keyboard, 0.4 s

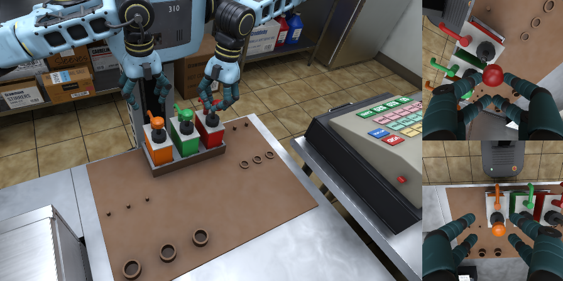R -124 442 520, 1 100 1, 90 -1 43, 50, tips 18 -33 131, 19 33 131, -19 33 131, -19 -33 131. L 53 465 537, -11 98 -18, 85 0 -53, 26, tips 19 22 131, 19 -21 131, -19 -9 127, -19 7 127. Base. Camera 703, 7 75 66, 100 -9 0

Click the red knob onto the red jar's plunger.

R> a73 r1 s52 k1 z10 thumb 0 -3 0 index 0 4 0 middle 0 2 0 ring 0 -4 0 L> a3 r1 w1 x15 thumb 0 1 0 index 0 -2 1 middle 0 -2 1 ring 0 2 1
